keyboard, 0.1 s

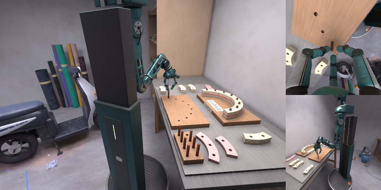R 188 434 1018, 0 100 0, -100 0 -2, 22, tips 0 -20 152, 17 10 153, -17 10 152. Base. Camera 573, -2 43 90, 100 5 0

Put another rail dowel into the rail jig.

> d2 r1 s28 e5
